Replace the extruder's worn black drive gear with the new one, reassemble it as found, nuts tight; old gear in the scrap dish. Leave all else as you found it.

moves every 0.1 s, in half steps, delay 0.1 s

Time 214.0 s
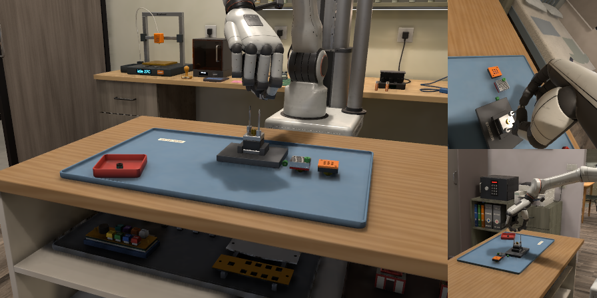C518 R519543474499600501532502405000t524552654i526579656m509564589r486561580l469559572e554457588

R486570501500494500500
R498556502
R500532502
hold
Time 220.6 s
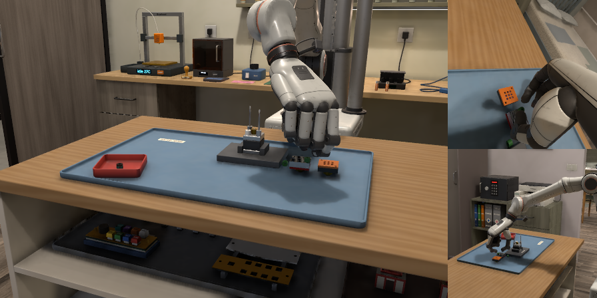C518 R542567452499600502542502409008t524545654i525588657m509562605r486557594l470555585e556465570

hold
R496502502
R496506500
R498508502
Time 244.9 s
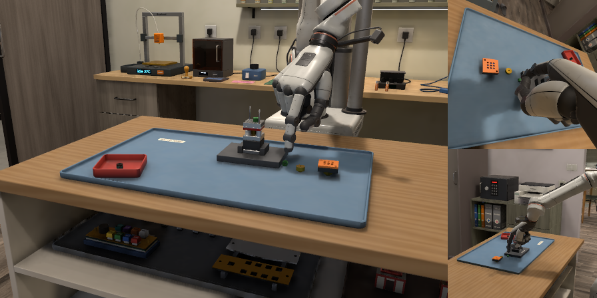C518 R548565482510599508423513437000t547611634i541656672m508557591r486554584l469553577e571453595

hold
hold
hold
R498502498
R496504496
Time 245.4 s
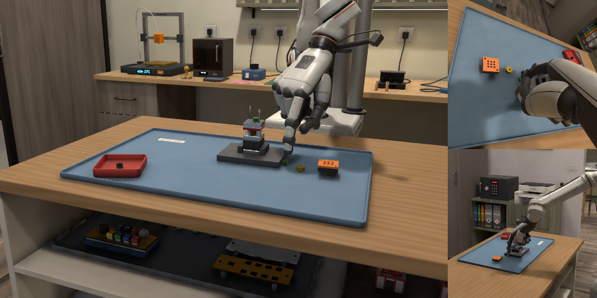C518 R548565482510599508423513437000t547611634i541656672m508557591r486554584l469553577e571453596

R494504497
R494504499
R496506498
R498506498
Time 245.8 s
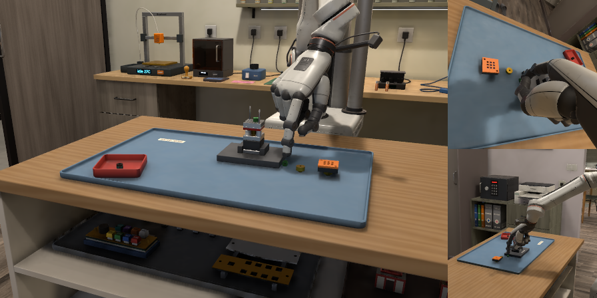C518 R547567481510599508423513437000t547611634i541656672m508557591r486554584l469553577e570453594

R498506500
R498506502
R498508502
R498508502
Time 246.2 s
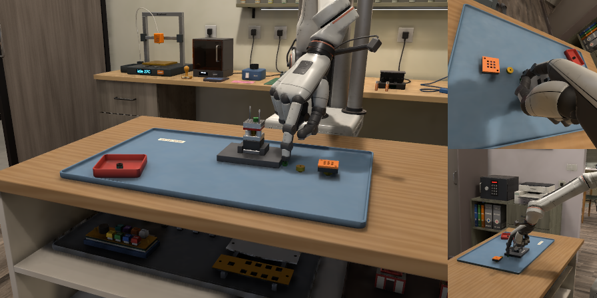C518 R547568481510599508423513437000t547611634i541656672m508557591r486554584l469553577e570454593

R500498502
hold
hold
hold
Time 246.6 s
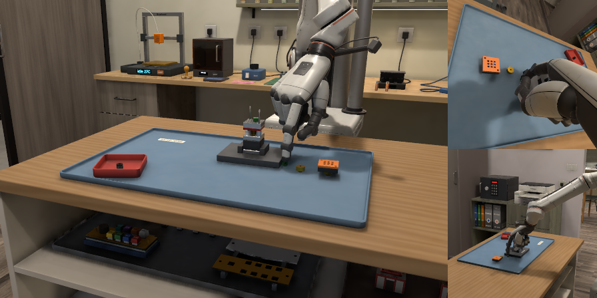C518 R547569481510599508423512437000t547611634i541656672m508557591r486554584l469553577e570454593

R498498502
hold
hold
R502500500
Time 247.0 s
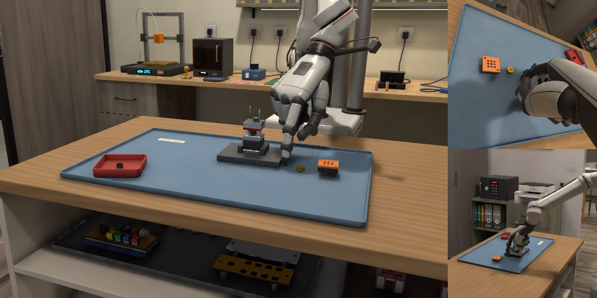C518 R547569481510599508423512437000t547611634i541656672m508557591r486554584l469553577e570454593

R506502497
R508502497
R510502499
R510502499500500500500
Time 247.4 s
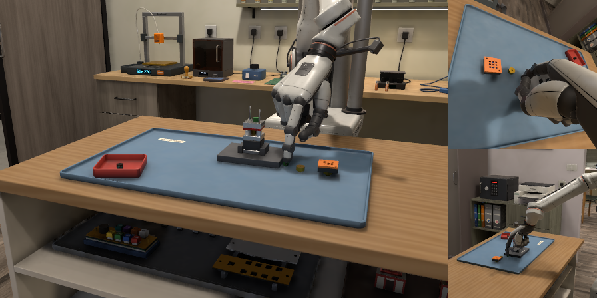C518 R548569480510599508423512437000t547611634i541656672m508557591r486554584l469553577e570454592

R510502499
R508496499
R504490500
R498488502
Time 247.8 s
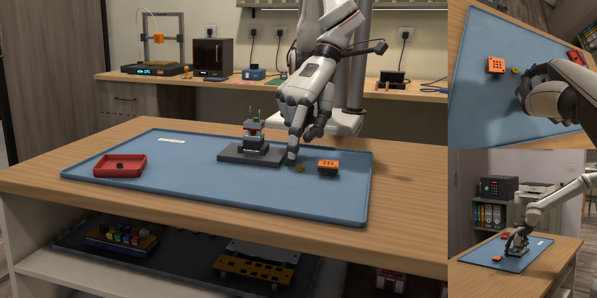C518 R550569479509599508423512437000t547611634i541656672m508557591r486554584l469553577e571454592

R494492503
R492494503
R490496505
R488496505
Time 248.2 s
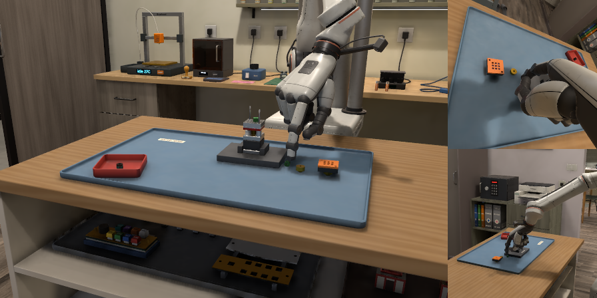C518 R550568479510599508423512437000t547611634i541656672m508557591r486554584l469553577e571454592

R488498505
R490498505
hold
hold
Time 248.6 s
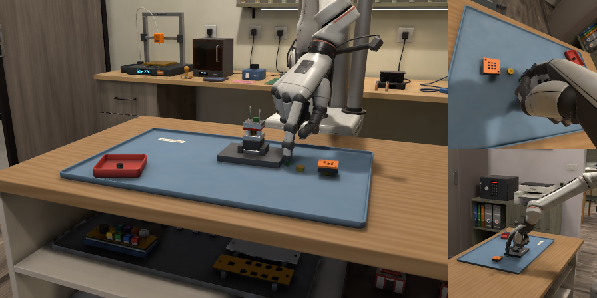C518 R547568480510599508423512437000t547611634i541656672m508557591r486554584l469553577e570454593

R502502504
R505504506
R503506506
R500506504
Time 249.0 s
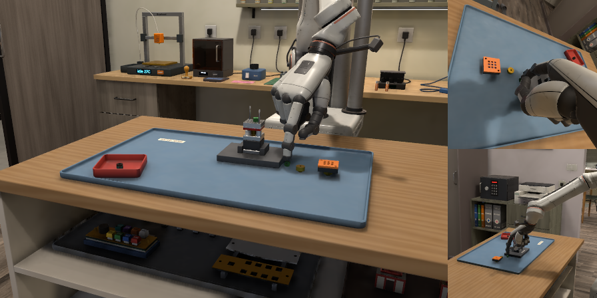C518 R548568481510599508423512437000t547611634i541656672m508557591r486554584l469553577e570454593

hold
hold
R501500506
R503502510
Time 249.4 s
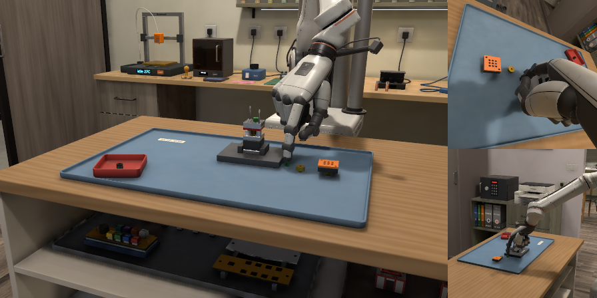C518 R548569481509599507423512437000t547611634i541656672m508557591r486554584l469553577e570454593

R503502512
R503502512
R503502512i500498501
R503504512
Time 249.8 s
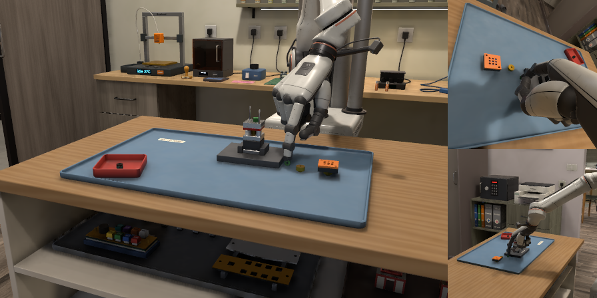C518 R548569482509599507423511437000t547611634i541658671m508557591r486554584l469553577e571453595

R503504512i500497502
R503504512i499496502
R503502512i499495502
R503498510i499497501
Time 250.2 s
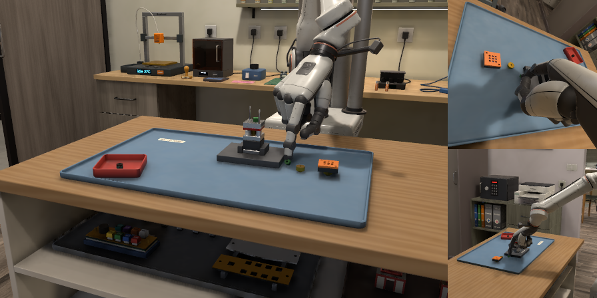C518 R549569484509599506423511437000t547611634i541658672m508557591r486554584l469553577e571453596

R501494506i499497501
R500490504i500500499
R500488504i500501499
R500488502
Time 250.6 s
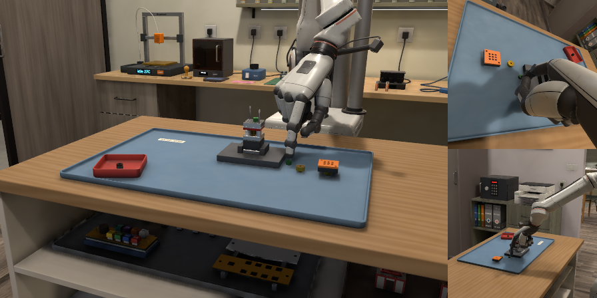C518 R550568486509599507423512437000t547611634i540654673m508557591r486554584l469553577e571452598

hold
hold
hold
R498502496
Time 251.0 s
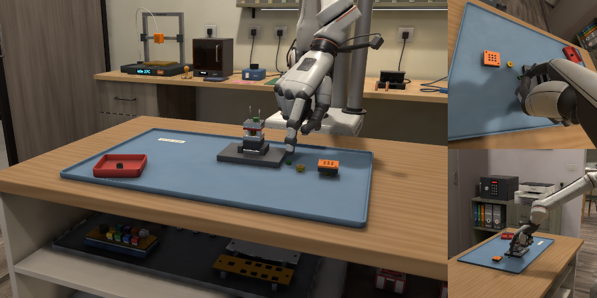C518 R550567486510599508423512437000t547611634i540655672m508557591r486554584l469553577e571452598

R495506490
R495510488
R497510490
R498508496
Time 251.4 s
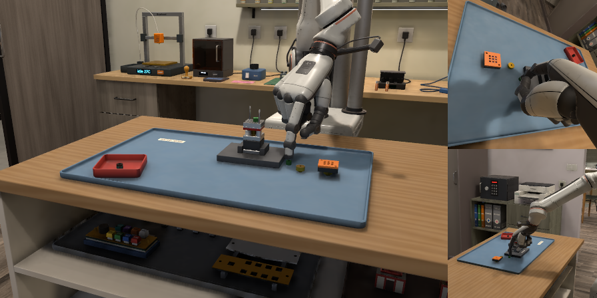C518 R549569484510599508423513437000t547611634i540655672m508557591r486554584l469553577e571453596

R498506500
hold
hold
Ri501501500
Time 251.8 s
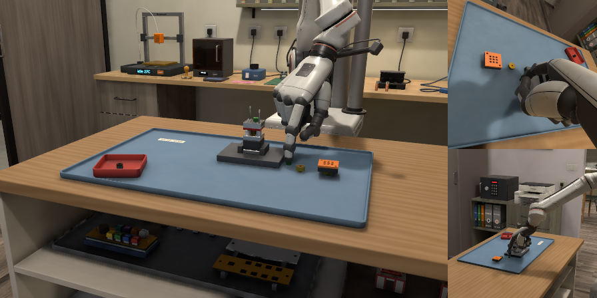C518 R549570483509599507423512437000t547611634i540655672m508557591r486554584l469553577e571453595

hold
R500502504
R507502505
R513500507
R517500508
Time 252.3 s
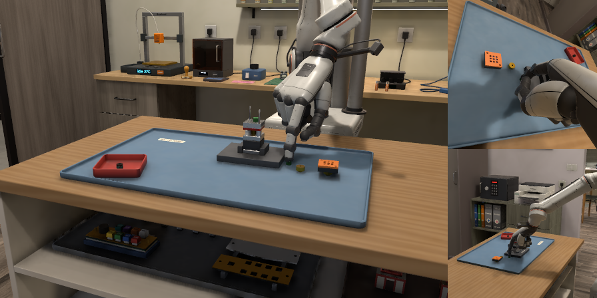C518 R549570483509599507423511437000t547611634i541657672m508557591r486554584l469553577e571453595

R517500510
R517502510
R517502510i499497501
R517502510
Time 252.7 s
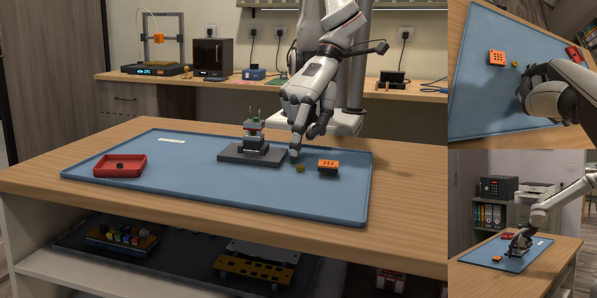C518 R553570485509599507423511437000t547611634i542659671m508557591r486554584l469553577e572453596

R517500508i499496502
R517500508i500496502
R515500508
R513498509
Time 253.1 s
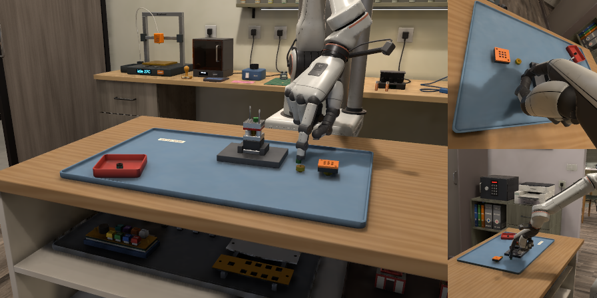C518 R557570486509599507423511437000t547611634i541657672m508557591r486554584l469553577e572452598

R509494507i500497501
R504488504
R500484502i500499500
R500488502i500502499
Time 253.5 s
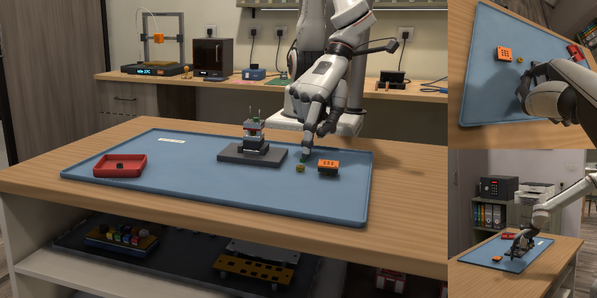C518 R559569487509599507423512437000t547611634i541654674m508557591r486554584l469553577e573452599

R498494502
Ri500502499
hold
hold
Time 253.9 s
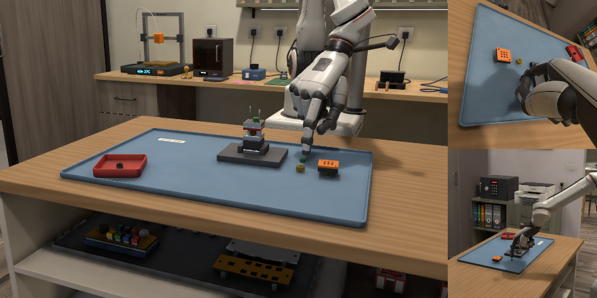C518 R559567487510599508423512437000t547611634i541656672m508557591r486554584l469553577e573452600

R500490502
R500478502
R500464500
R498456500
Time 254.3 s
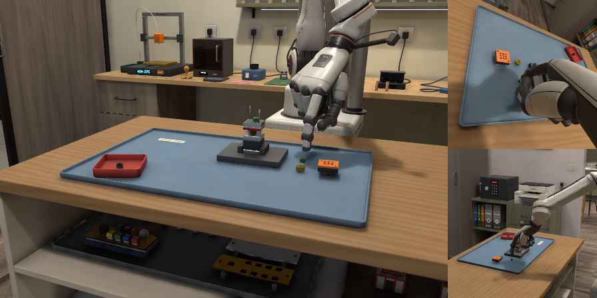C518 R559564487510599508423512437000t547611634i541656672m508557591r486554584l469553577e573452601

R498460502
R500472502
R500484502
hold
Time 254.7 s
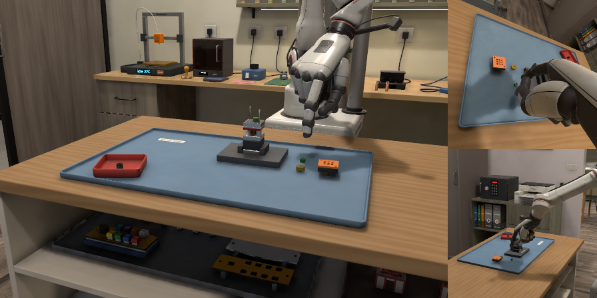C518 R559557487510599507423512437000t547611634i541656672m508557591r486554584l469553577e572451604

hold
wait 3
Rt499491511i497499501m500501501
Rt496461534i491497503m501501505r500500501l500500501
Rt488422544i488494504m501501508r500501505l500501502
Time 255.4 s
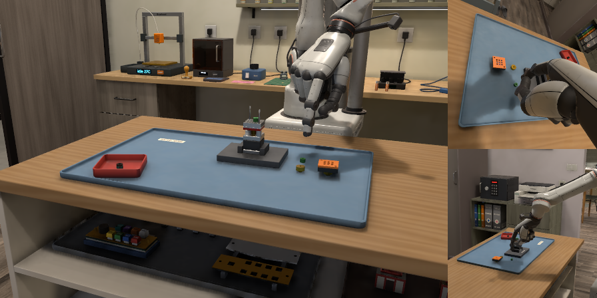C518 R559557487510599508423512437000t547609637i540656672m508557591r486554584l469553577e572451604

Rt478394528i488493503m501504512l501500502
Rt481424509i490495501m500504509r500503507l501501505
Rt487452495m500503506l501501504
Rt495480495i497500500r500502504
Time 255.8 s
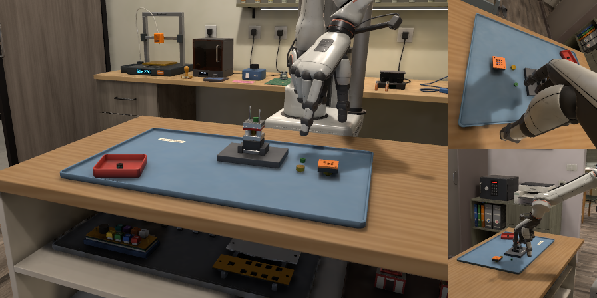C518 R559557487510599508423512437079t527504680i525649676m509561603r486555589l470553580e572451604

Rl501501501
Rl500501501
Rl500501502
R498496500t500508502i500497501
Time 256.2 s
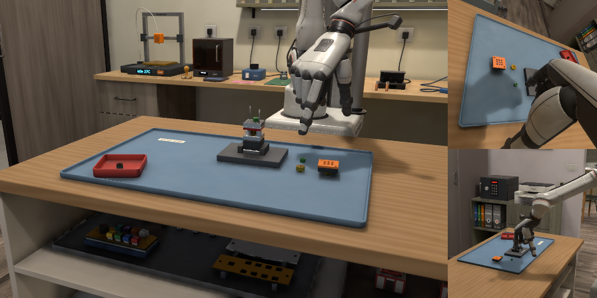C518 R559557487510599508423512437100t522484675i522649676m509562605r486557593l470555583e572451604

R496488496498496500500t499514502i499492502
R489478491498490502500t499516501i499489502
R473476473496480502500t500511500i500489501
R457484456496472502500t500510500i500489500
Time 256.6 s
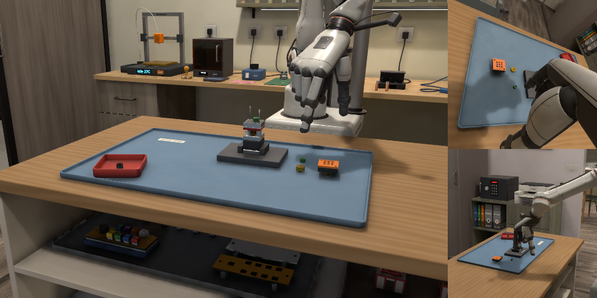C518 R558554486509599507425511434082t521498677i521640678m509562605r486557593l470555585e572451605

R450498449496468502500t500512500i500490500
R450510447492466503500t500512500i500490500
R457532456492468503500t500510500i500490500
R466552467492468503500t500508499i500490500
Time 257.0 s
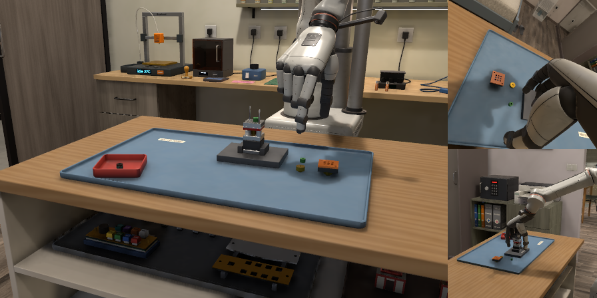C518 R549553477505600507440509421063t521510677i521628678m509562605r486557593l470555585e570452599

R478566480492468503500t500508494i500490499
R489568491492470503500t500509487i500489491
R496556498492480503500t500508486i501488483
R498542502494488503500t500503492i502489481
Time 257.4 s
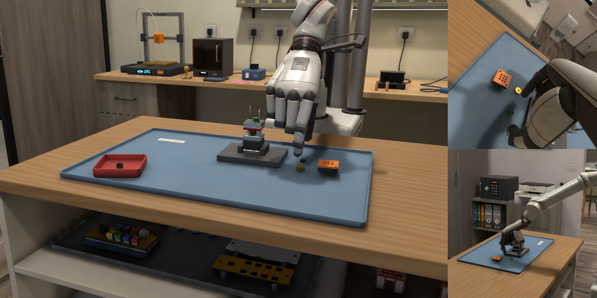C518 R543565470502600505462505408044t522522673i521614678m509562606r486557593l470555585e567454591

R498522504t501504490i502490488
Rt502509492i502490495
Rt502513494i501491499
hold
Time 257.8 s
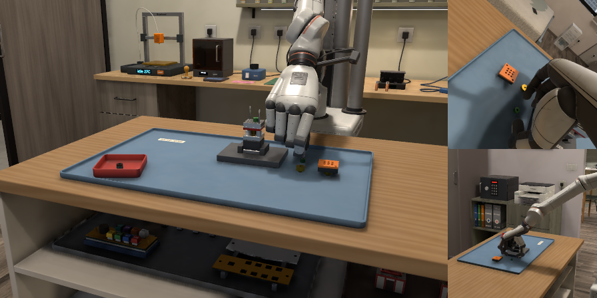C518 R542573470500600502469502405026t523532656i524596657m509562606r486557593l470555585e566455589

Ri501495500
hold
Ri500497500
Rt500501500
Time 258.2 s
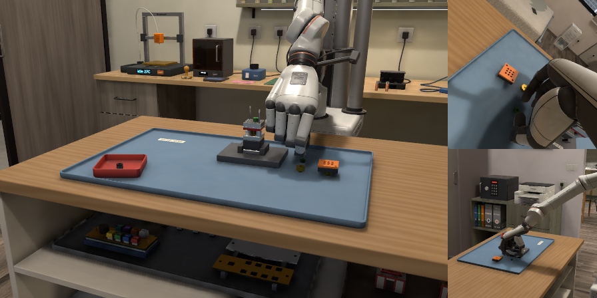C518 R542573470500600502469502405012t524542654i525589657m509561605r486557593l470555585e566455589

Rt500502500
Rt500499500i500498499
Rt501502499i501496498m500500498r500500499l501500498
Rt500502500i500499500m500501500r500500501l501500500
Rt500503499i500498499m500501500r499500500l500500499
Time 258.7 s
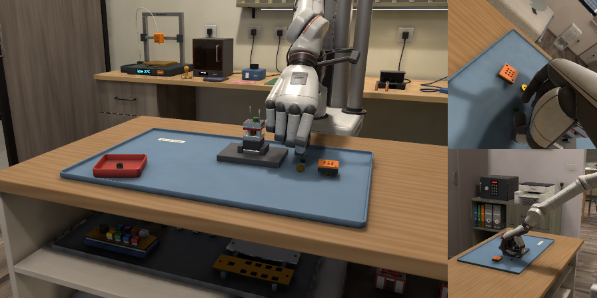C518 R542573470500600502469502405009t525544654i525586656m509561604r486557593l470555584e566455589

Rt500506498i500495498m500500496r499501497l500501497
Rt500501500i500501500m500500501r500500501l500500501
R500500502t500499501r500500501l500500501
R500510502r500500502
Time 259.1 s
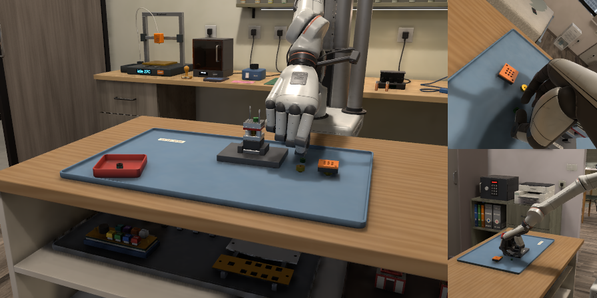C518 R542573470500600502469502405005t524547653i525586655m509561603r486557593l470556584e566455589

R500520502
R498520502
R498514502
R500510502
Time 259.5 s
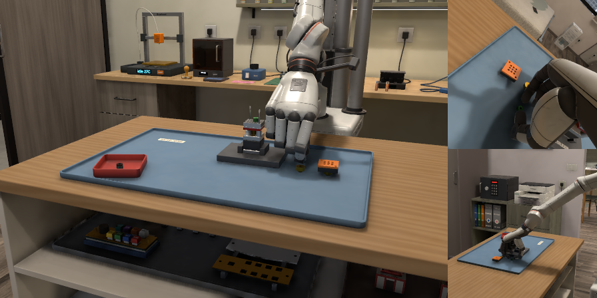C518 R542577470500600502469502405008t524546654i525588656m509562605r486557594l469556584e566456587

R500506502
R500502502
R500500502500500498500
hold
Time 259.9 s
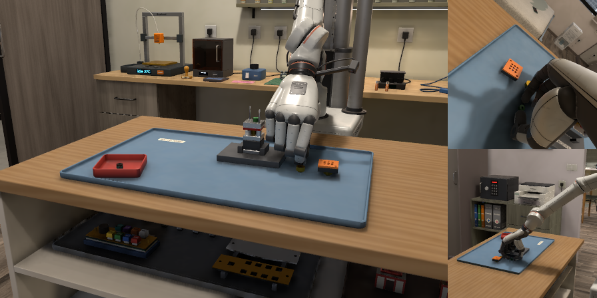C518 R543578470500600502469502405008t524546654i525588656m509562605r486557594l469556584e566456586

hold
Rt500505500i500498501
Rt500506500i500496500
Ri500496500
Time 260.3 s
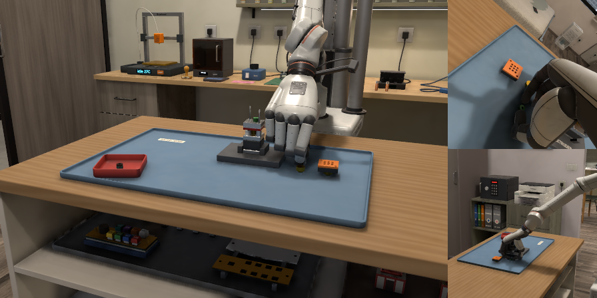C518 R543578469501600501469502405005t524548654i525587656m509562605r486557594l469556584e566456586

Rt500503500i500495500
Rt500502500i501496500
R498500504t500502500i501495500
Rt500498500i500499500
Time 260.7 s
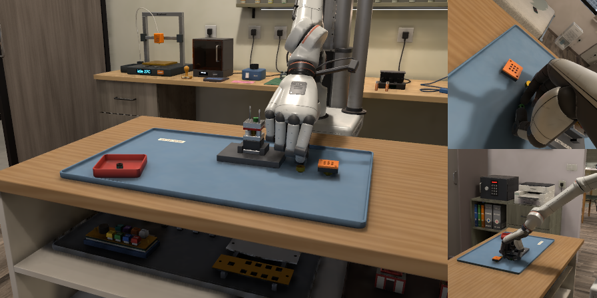C518 R543578470501600501469502405000t524552655i526583656m509562605r486557594l469556584e566456586

Rt500500499i500499499m500500499r500500499
Rt500503498i500497498m500500496r500500496l501501496
R500500502t501504498i501496498m500499495
Rt501504499m500500495r500500496l501501496
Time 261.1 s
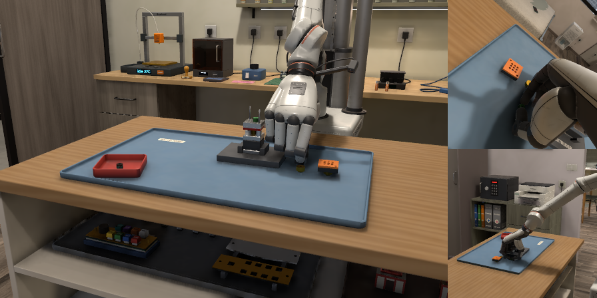C518 R542578470501600502469502405000t524552654i526581656m509562604r486557592l469556583e566456586

R500500502m500500495r500500496l501501497
Ri500497499m500500496r500501496l501501497
Ri500496499m500500496r500501496l500501497
Rm500500496r500501496l500501497
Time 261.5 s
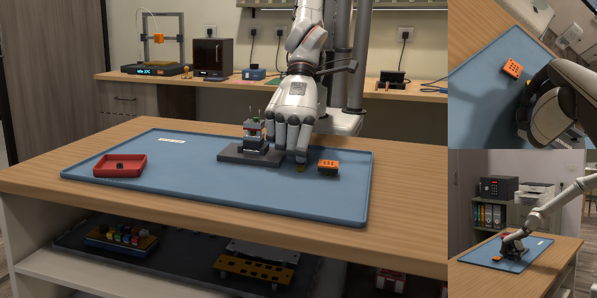C518 R543578470501600502469502405000t524553654i526581655m509562597r486558586l470558578e566456586

Rt501504499m500500496r500501496l500501497
Rm500500496r500501496l500501497
hold
Rm500502498r499502498l500500498
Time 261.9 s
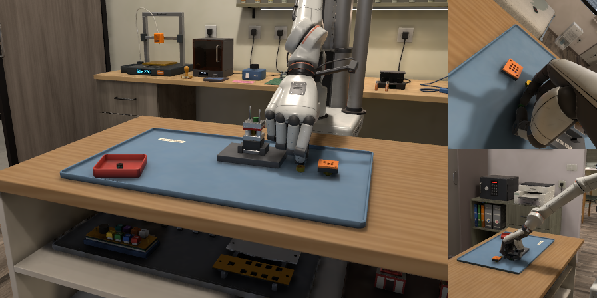C518 R543578470501600502469502405000t524553654i526580656m509562591r486559581l469559574e566456586

hold
hold
R498498502
R498496502
R500494502
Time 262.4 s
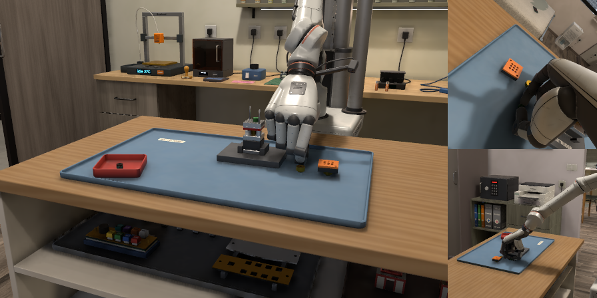C518 R542578470501600502469502405000t524553654i526580656m509564590r486560580l469559572e566456586

R500492502
Rm500501499r500501499
Rt500504499r500501500
Rt500504498i501496499
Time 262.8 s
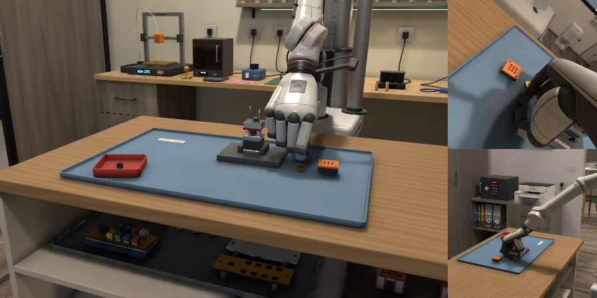C518 R543577470501600502469502405000t525554654i526579656m509564589r486560580l469559572e566456587

Ri501497499r500501500
R500498500t500501499i500499500m500499502r500500501l501500501
R500496500m500498504r500499503l501499503
Rm500498505r500498504
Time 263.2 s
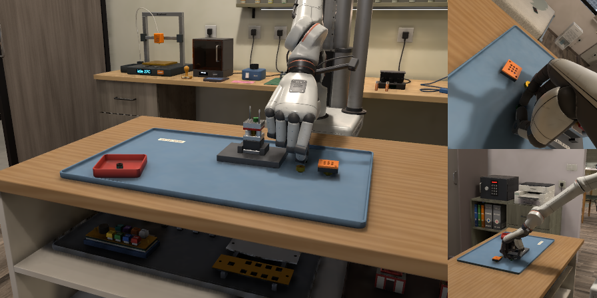C518 R543577470501600502469502405000t525554654i526579656m509564590r486561581l469559573e566456587

R498494502m500499504l501499503
R498492502t500501500m500500503r500499502l501499502
hold
R500496502
